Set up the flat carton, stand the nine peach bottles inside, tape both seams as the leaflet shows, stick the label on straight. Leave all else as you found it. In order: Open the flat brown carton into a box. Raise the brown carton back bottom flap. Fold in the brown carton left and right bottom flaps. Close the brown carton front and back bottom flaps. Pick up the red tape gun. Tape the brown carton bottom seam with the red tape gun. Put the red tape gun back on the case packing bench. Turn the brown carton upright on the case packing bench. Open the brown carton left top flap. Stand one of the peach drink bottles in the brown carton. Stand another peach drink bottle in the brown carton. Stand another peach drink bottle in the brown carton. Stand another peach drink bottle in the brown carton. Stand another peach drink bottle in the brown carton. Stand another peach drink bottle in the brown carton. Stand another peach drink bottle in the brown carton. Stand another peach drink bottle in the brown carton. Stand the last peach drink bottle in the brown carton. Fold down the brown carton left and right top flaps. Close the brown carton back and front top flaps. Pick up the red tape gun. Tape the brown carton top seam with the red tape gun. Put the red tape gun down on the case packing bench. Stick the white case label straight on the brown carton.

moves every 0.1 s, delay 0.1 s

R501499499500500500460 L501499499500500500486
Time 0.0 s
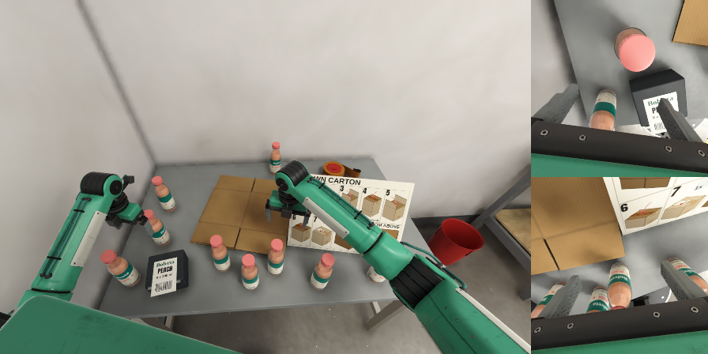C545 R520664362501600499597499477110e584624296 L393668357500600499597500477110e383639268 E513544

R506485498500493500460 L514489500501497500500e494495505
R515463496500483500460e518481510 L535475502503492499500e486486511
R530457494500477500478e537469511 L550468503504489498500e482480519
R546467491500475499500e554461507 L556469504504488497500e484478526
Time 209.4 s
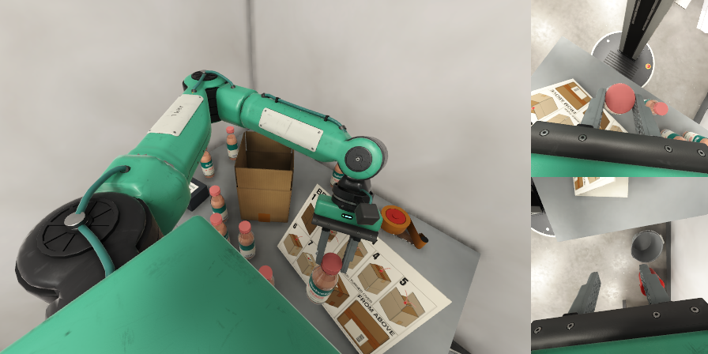C546 R622611265500600500570500571055e646575177 L533611302483586451405500532037e464563379 E544546

L488470539500486500500
L488470539500486500500
L488469539500486500500
L488469539500486500500
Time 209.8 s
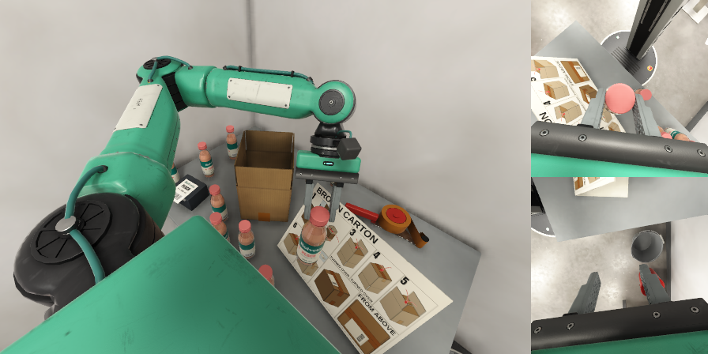C546 R622610265500600500570500571055e647575177 L528597320494586449401500512037e443556378 E544546

L489470539500487500500
L489470540500487500500e473491492
L488471540500486500500
L488472541500486500500
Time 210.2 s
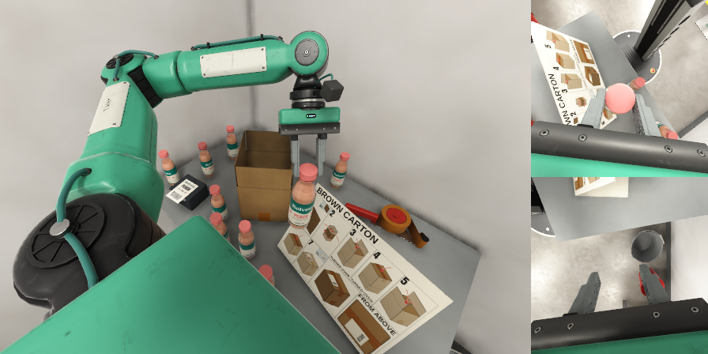C546 R622610265500600500570500571055e647575177 L523584338505585448400500491037e429553375 E544546

L488477543500486500500
L489482546501486500500
L489488548501486499500
L489493548500486499500e489499495
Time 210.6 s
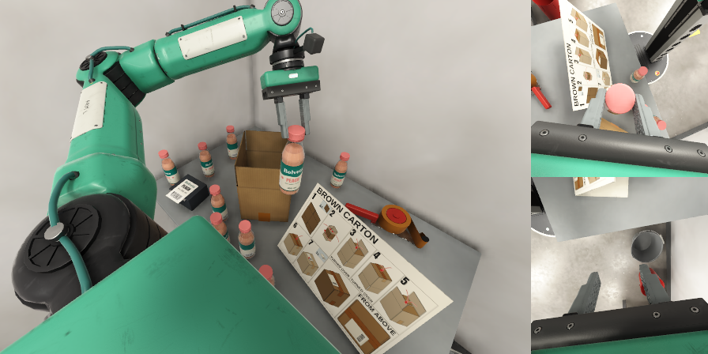C546 R622610265500600500570500571055e647575177 L518574358516586451405500469037e420552371 E544546

L489496548500486500500
L489497549500486500500
L489498549500486500500
L490499549500486500500
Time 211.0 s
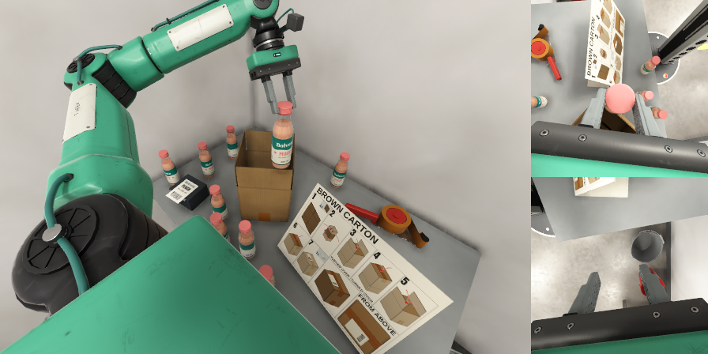C546 R622610265500600500570500571055e647575177 L512572380526585455414500450037e416552369 E544546

L491506545500490500500
L493516538500494500500
L499531520e505504503
L505543501501499501500e499507500
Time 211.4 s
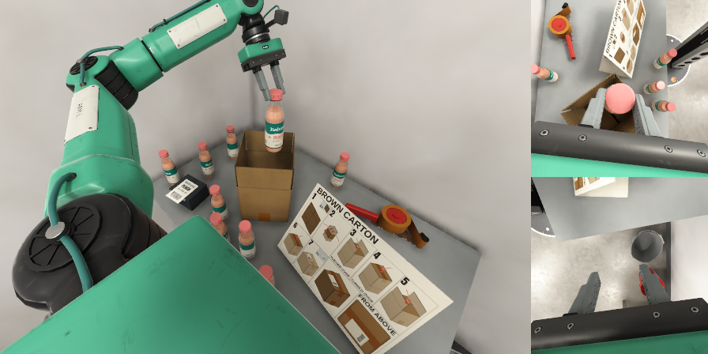C546 R622610265500600500570500571055e647575177 L508575400533585459422500437037e417554370 E544546

L508543490e499509500
L509540487500500500500e501509501
L509541488e501509501
L508545489e502510501
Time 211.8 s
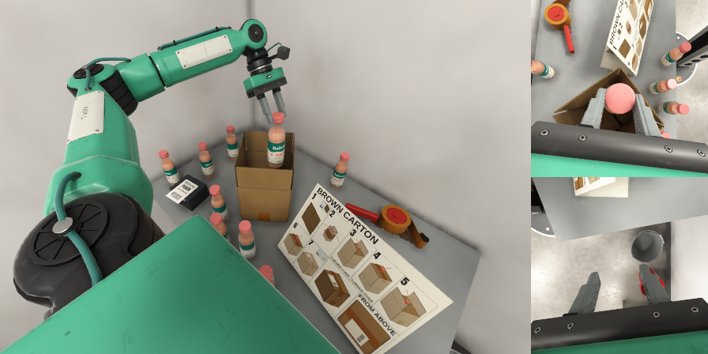C546 R622610265500600500570500571055e647575177 L511595399533586460423500436037e415557369 E544546

L506548491e505511502
L505549493e506510503
L503550494
L501547496
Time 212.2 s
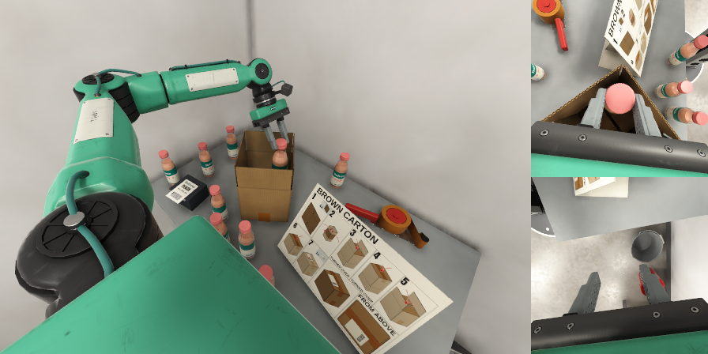C546 R622610265500600500570500571055e647575177 L514613395533585460423500436037e415562369 E544546

L500528498
L500507498
hold
hold
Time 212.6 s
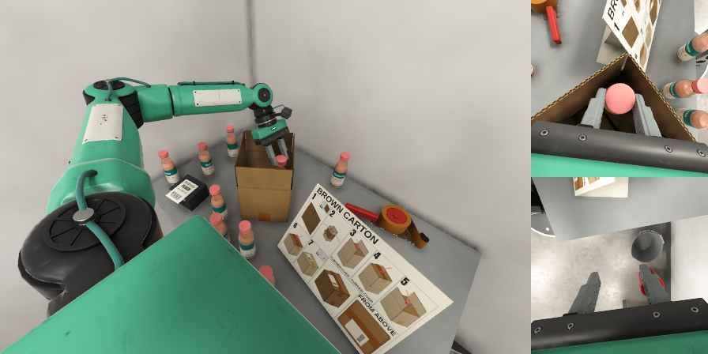C546 R622610264500600500570500571055e647575176 L514630394533586460423500436037e417565370 E544546

hold
hold
R501500498
R501500497 L501497498
hold
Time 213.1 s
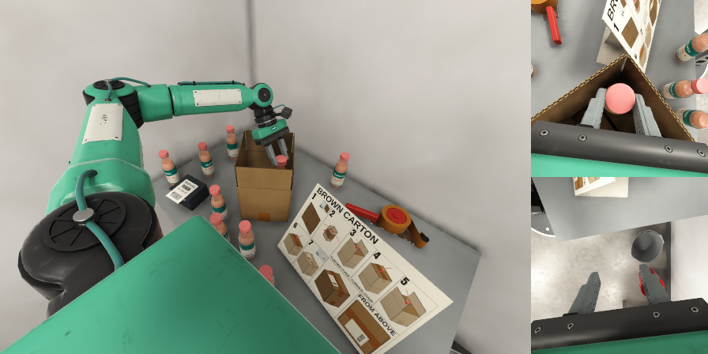C546 R622610264500600500570500571055e647575176 L514630394533586460423500436037e417565370 E544546

hold
hold
L496522499
L494544498
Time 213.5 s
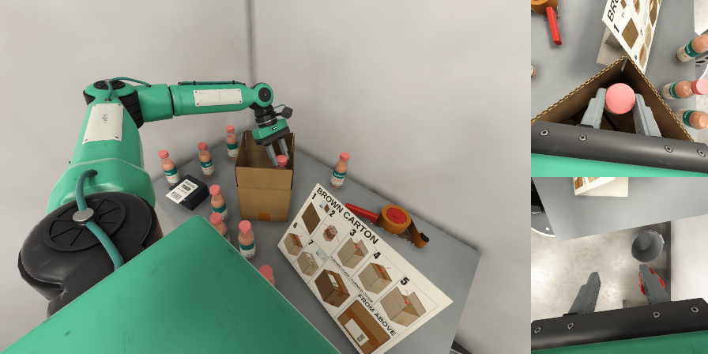C546 R622610264500600500570500571055e647575176 L514630394533586460423500436037e417565370 E544546

L497551496499499500500
L501547495e514513505
L504535492
L506521490
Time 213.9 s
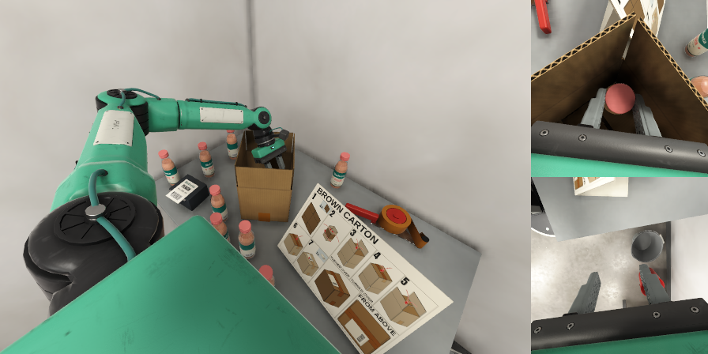C546 R622610264500600500570500571055e647575176 L514651393534585460423500436037e420571370 E544546

L505511492
L503506495
hold
hold
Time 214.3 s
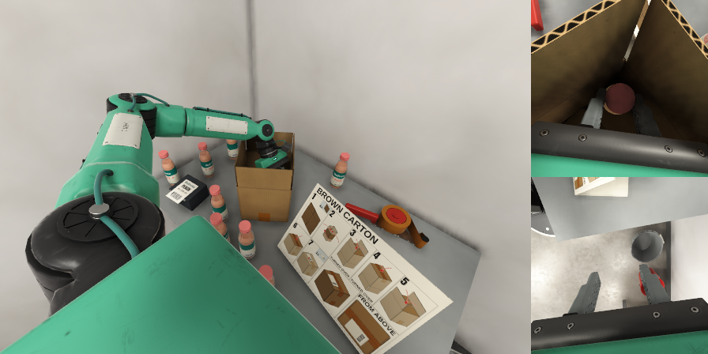C546 R622610264500600500570500571055e647575176 L516658391533586460423500436037e422574371 E544546

hold
L499501498500500500510
L499500498500500500509
hold
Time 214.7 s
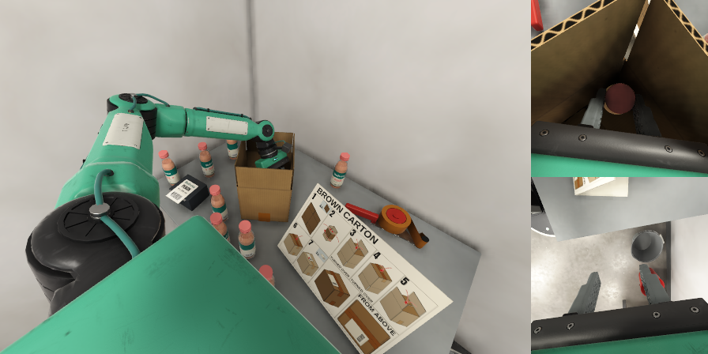C546 R622610264500600500570500571055e647575176 L516658390533586460423500436038e422574371 E544546

L500499499
L498493502
L494481506
L493479506
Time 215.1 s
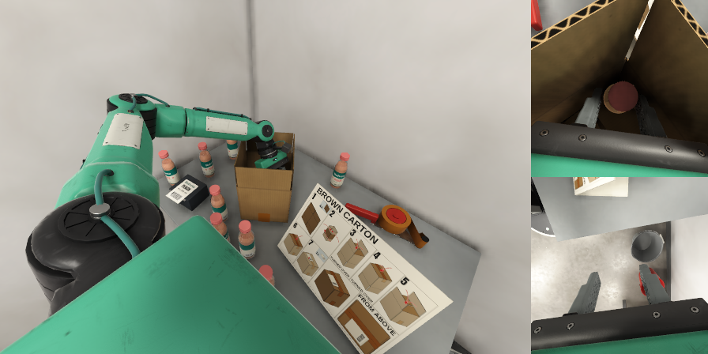C546 R622610264500600500570500571055e647575176 L515657391533585460423500436046e422573371 E544546

L497488502
hold
hold
hold
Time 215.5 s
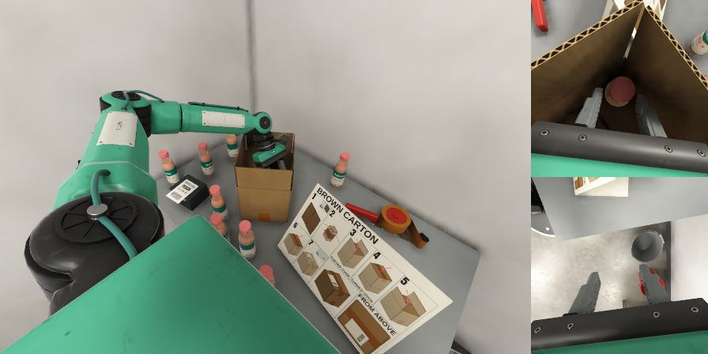C546 R622610264500600500570500571055e647575176 L514652393533585460423500436046e420572371 E544546

L496477502501500500509
L493454505e490485497
L493446505e492483498
L495447504e495485499
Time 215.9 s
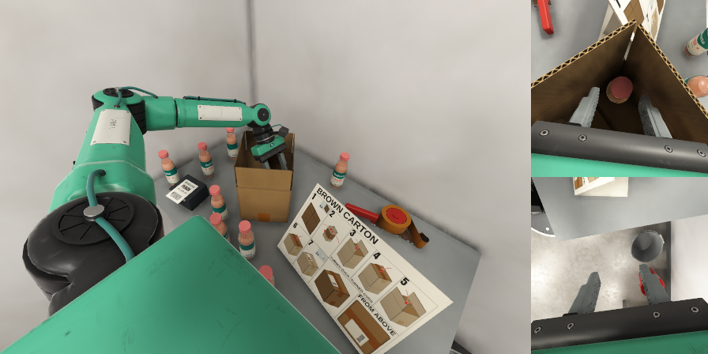C546 R622610264500600500570500571055e647575176 L512643394533586461424500436055e417569370 E544546

L497448502
L497448502
L496453504
L491459507501500502500
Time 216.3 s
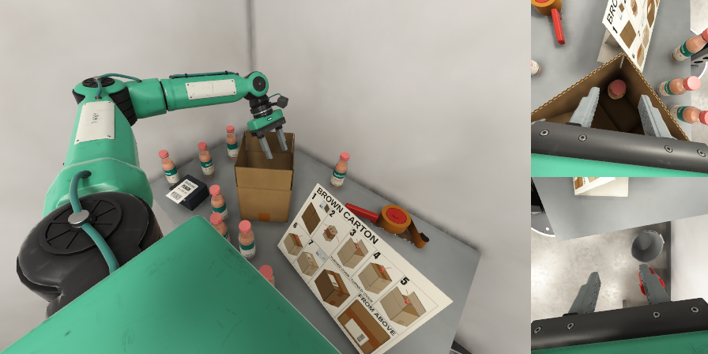C546 R622610264500600500570500571055e647575176 L511619396534586461424501435055e413563368 E544546

L476467519507497512500
L460474532514494522500
L452477538518493527500e505486502
L450478539520492527500e503486501
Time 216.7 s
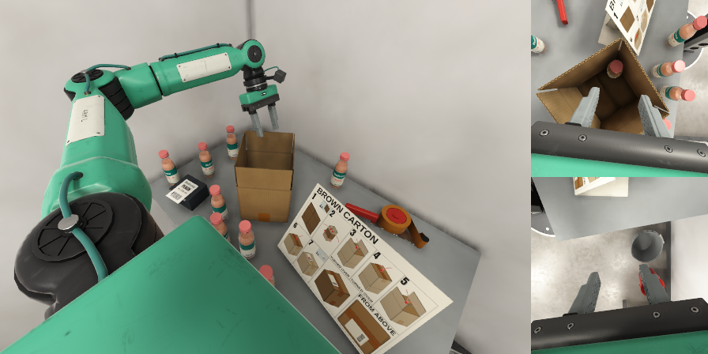C546 R622610264500600500570500571055e647575176 L501605405520594472427495432055e413559368 E544546

L448483539521491526500
L446490539522491525500
L446501538523492524500
L446513536523493523500
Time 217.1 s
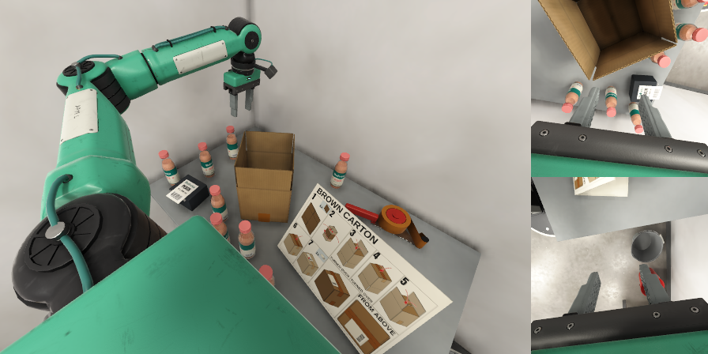C546 R622610264500600500570500571055e647575176 L481598421488599498438491422055e412555368 E544546

L448524532519494518500
L452530529513496511500
L454535526507499506500
L455536525
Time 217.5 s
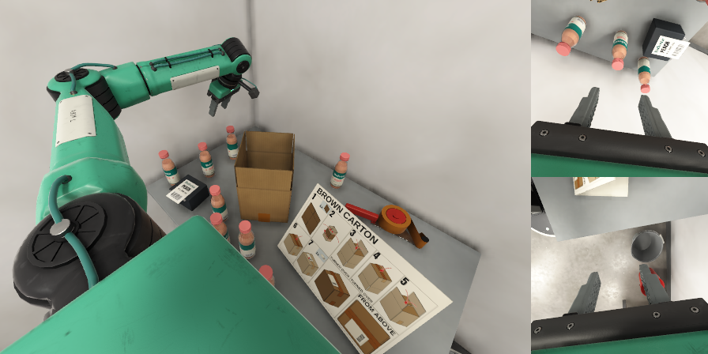C546 R622610264500600500570500571055e647575176 L456607437458587524449499414055e407558365 E544546

L456537525
Re500501503 L457539524e497503498
L464545520e502503501
L472551515
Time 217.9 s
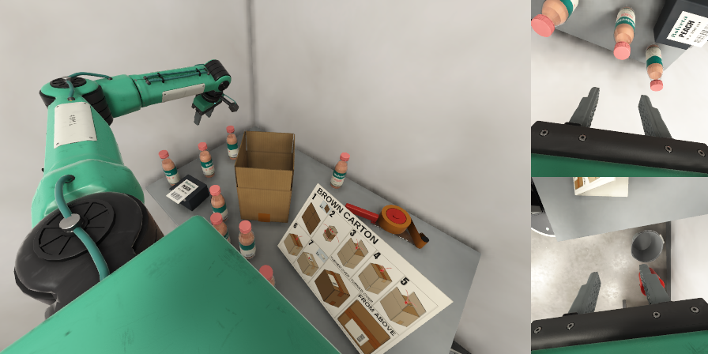C546 R622610264500600500570500571055e647575176 L439621447456586526449500414055e403560362 E544546

L485557507
L495557501
L499536498
L500511498
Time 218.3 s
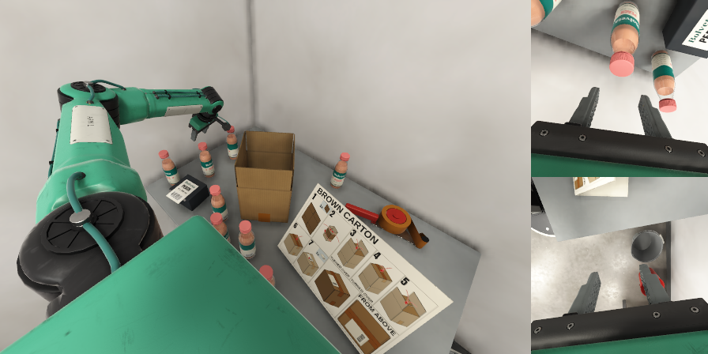C546 R622610264500600500570500571055e647575176 L429644453456586526448500414055e408565365 E544546

hold
L500498498
hold
hold
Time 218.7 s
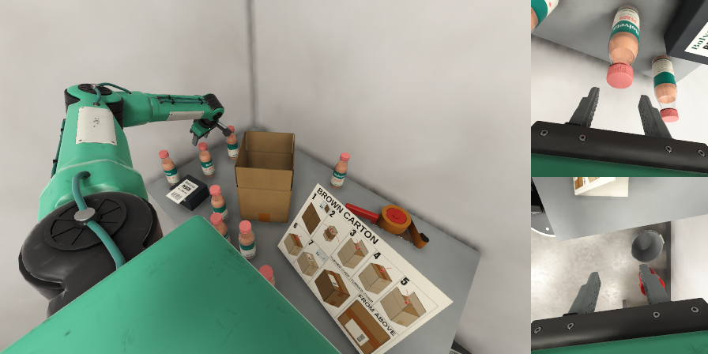C546 R622610264500600500570500571055e647575176 L429650453456586527448500415055e408565365 E544546

L500508501
L500516503
L500518502
L500517499
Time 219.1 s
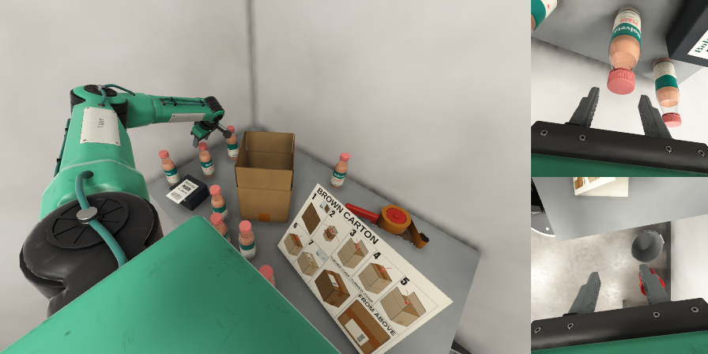C546 R622610264500600500570500571055e647575176 L429654454456586527448500415055e410567366 E544546

L500512498500500500500
L499507498
L500503498
hold
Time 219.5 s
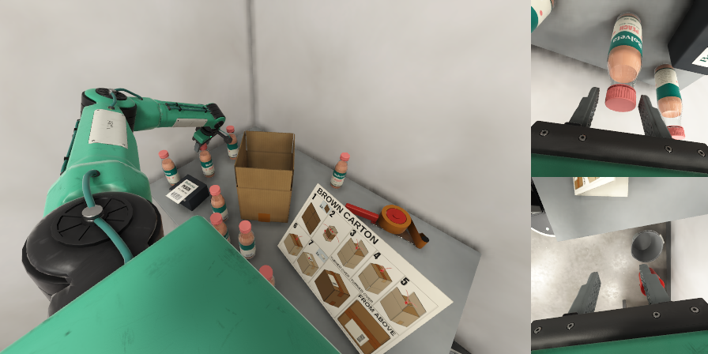C546 R622610264500600500570500571055e647575176 L428660454456586527448500414055e413569367 E544546

hold
hold
L500498499500500500460
L500498499500500500460
L500498498500500500460
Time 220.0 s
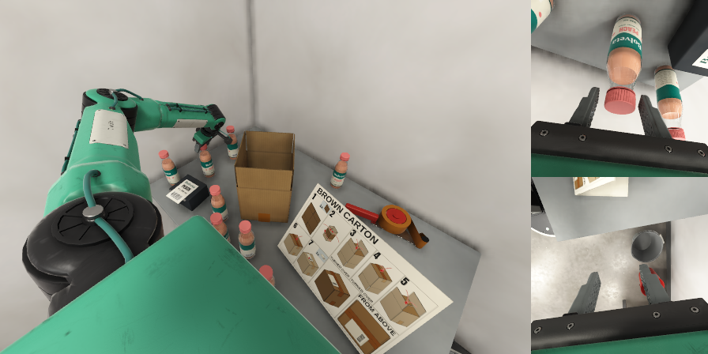C546 R622610264500600500570500571055e647575176 L429661454456586527448500415051e413569367 E544546

L500498498500500500490
L500498498500500500490
L500498499500500500490
hold
hold
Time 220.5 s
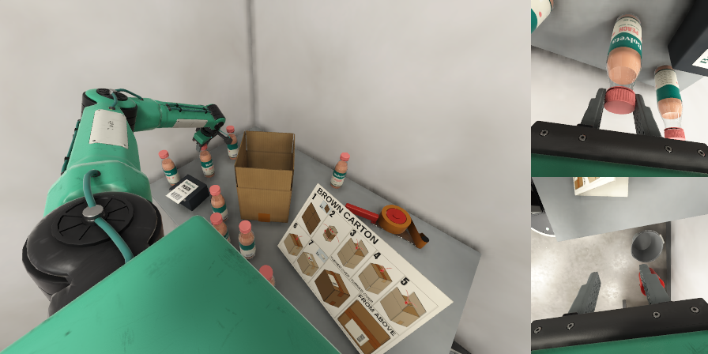C546 R622610264500600500570500571055e647575176 L429661454456586527448500415037e413569367 E544546

hold
hold
L500488498
L500475498
L500460499e490486495
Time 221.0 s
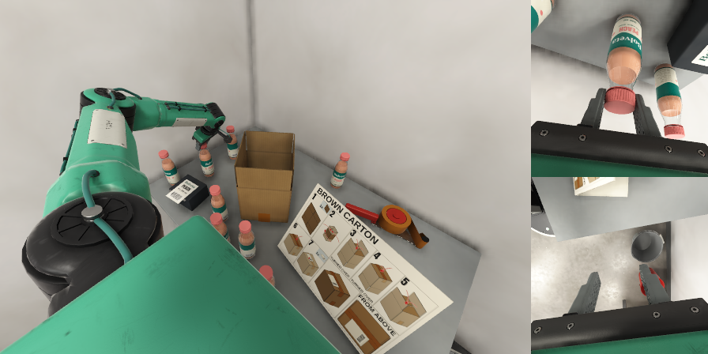C546 R622610264500600500570500571055e647575176 L428659454456586526448500415037e412569367 E544546

L500449498
L502445497
L503447497
L505448496
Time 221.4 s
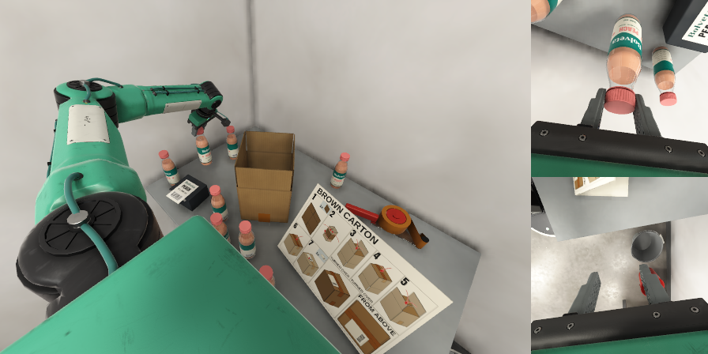C546 R622610264500600500570500571055e647575176 L429637454456586526448499415037e406563364 E544546

L509448494501501500500
L512449491501502500500
L515450489501504500500
L516450488501505500500
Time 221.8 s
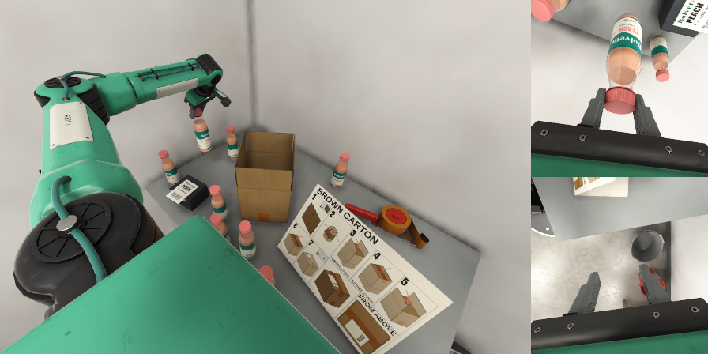C546 R622611264500600500570500571055e647575176 L434615451457586527446500416037e402560361 E544546

L517451488500505500500
L518452488500505500500
L519452489501505500500
L520452487501505500500e508489504
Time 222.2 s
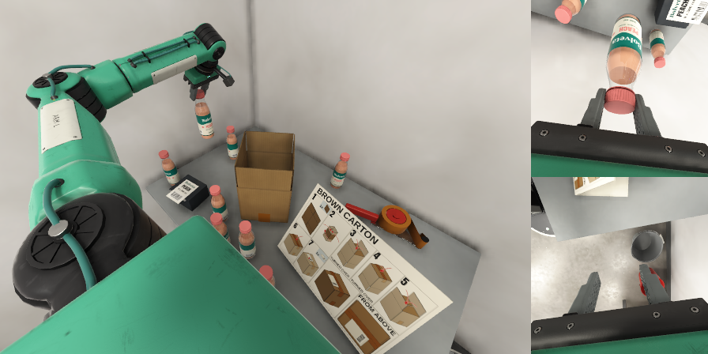C546 R622611264500600500570500571055e647575176 L441595447459586531440500420037e401558360 E544546

L521454486500505500500
L527459482500505500500
L535469479501505500500
L540479477501505500500
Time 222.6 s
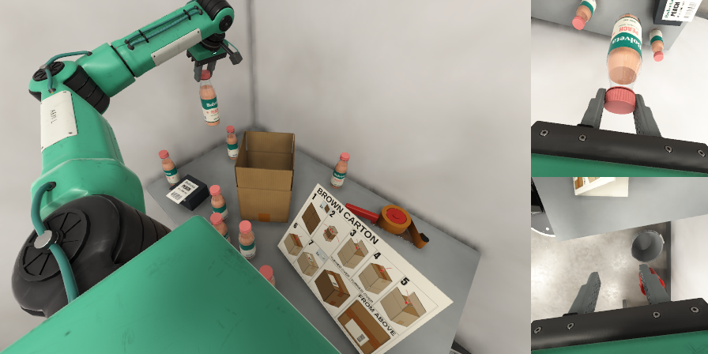C546 R622610264500600500570500571055e647575176 L452577440462586534434500425037e404554362 E544546

L544489475500505500500
L545494474500505500500
L545496474500505500500e522490511
L545497473500505500500
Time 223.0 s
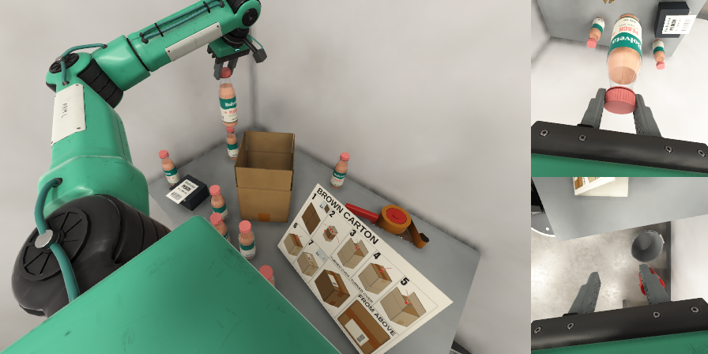C546 R622610264500600500570500571055e647575176 L471572430464586537428500431037e411551366 E544546

L545498474500505500500
L542506476500504500500
L535516480500502500500
L519530491500501500500
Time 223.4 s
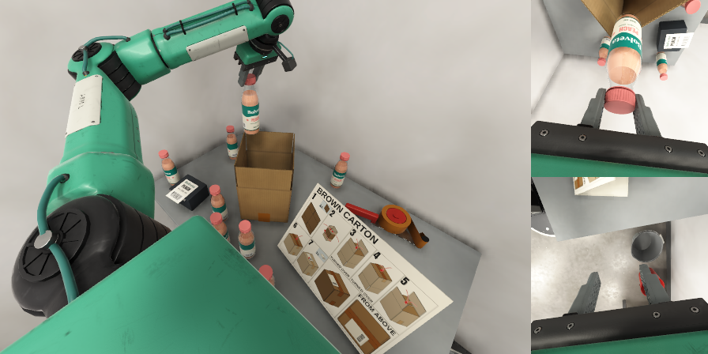C546 R622610264500600500570500571055e647575176 L490574420467586539424500435037e420548371 E544546

L503542502
L492543508
L490540509e493509498
L491541509e496508499
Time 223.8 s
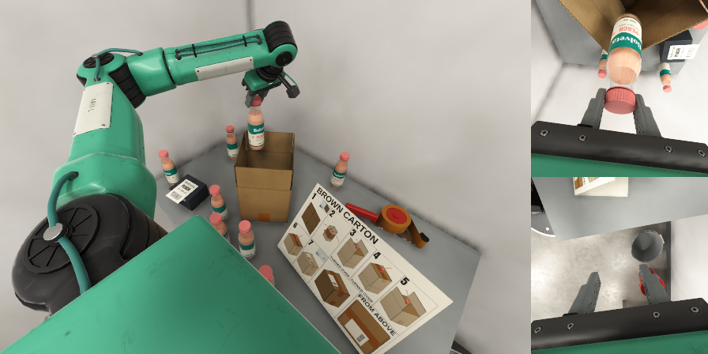C546 R622610264500600500570500571055e647575176 L491592421467586539423500436037e421553371 E544546

L492544508e499510500
L494548505
L496549504
L497550502
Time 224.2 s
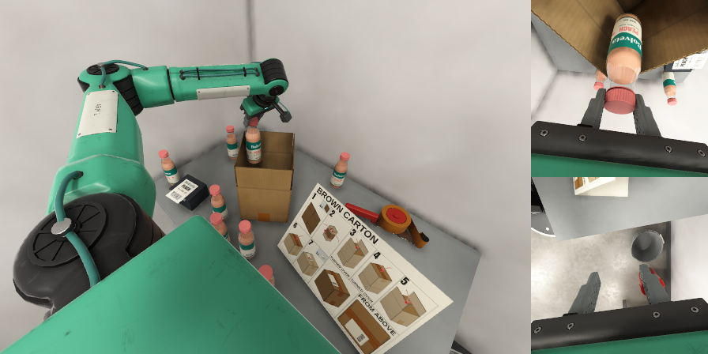C546 R622610264500600500570500571055e647575176 L488610425467586540423500436037e419557371 E544546

L498547500
L499527499
L500507498
hold
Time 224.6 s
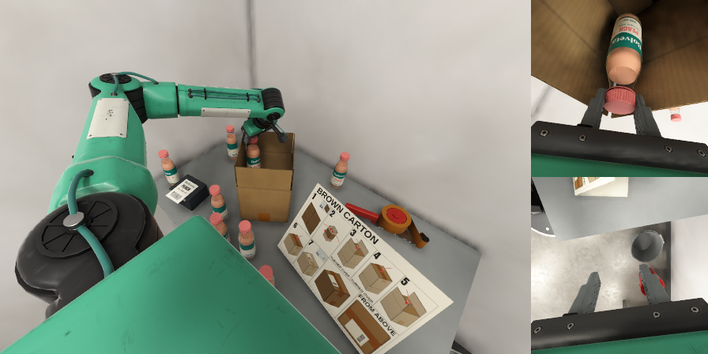C546 R622610264500600500570500571055e647575176 L487630426467586540423500436037e420562371 E544546

hold
hold
hold
L504521501
L508543502e519511507
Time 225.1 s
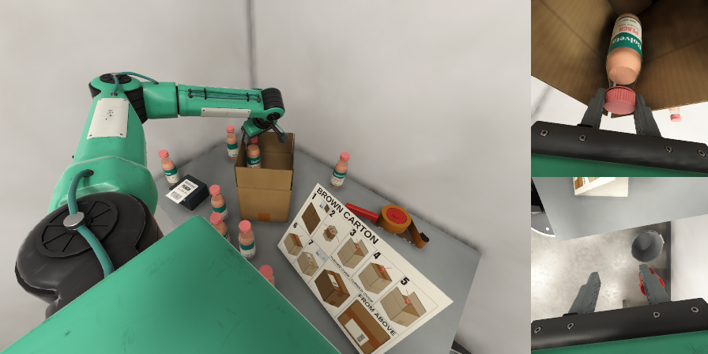C546 R622610264500600500570500571055e647575176 L487630426467586540423500436037e420562371 E544546

L505551502e520512507
L500547502
L495535504
L492521506
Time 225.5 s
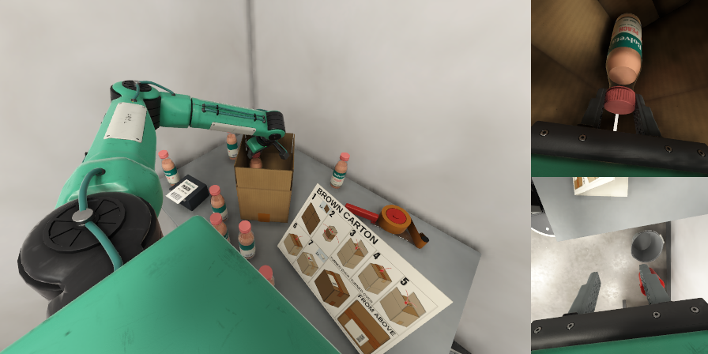C546 R622611264500600500570500571055e646575176 L489651428467586540423500436037e427568374 E544546

L494512505
L497507502
L499502501
hold
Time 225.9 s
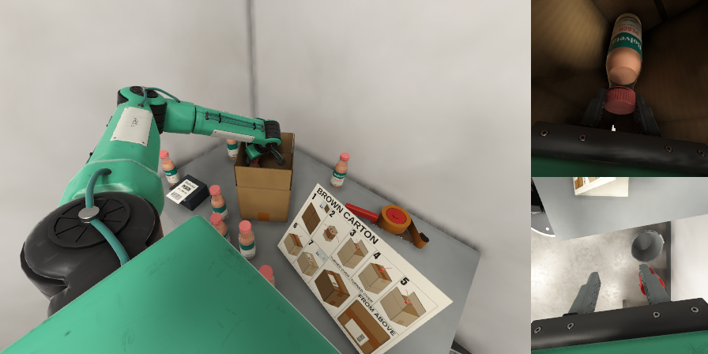C546 R622610264500600500570500571055e647575176 L487658430467586540423500436037e428571374 E544546

hold
hold
L499499499500500500510
L499499499500500500509
hold
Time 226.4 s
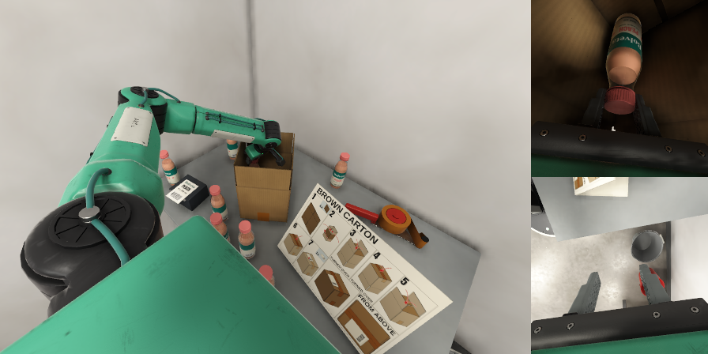C546 R622610264500600500570500571055e647575176 L487658431467586540423500436037e428571374 E544546

hold
L502492496
L505481492
L505477492
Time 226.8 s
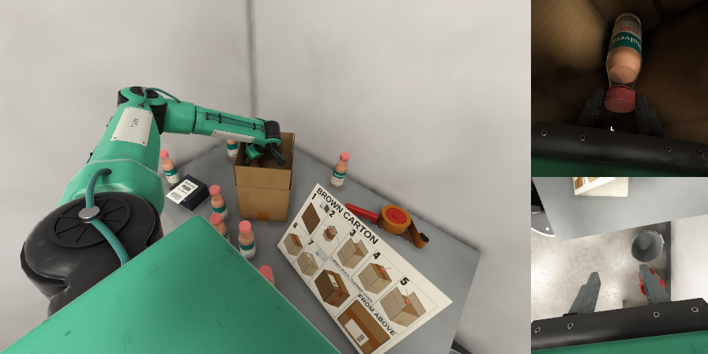C546 R622610264500600500570500571055e647575176 L487658430467586540423500436044e428571374 E544546

L503487494
hold
hold
hold
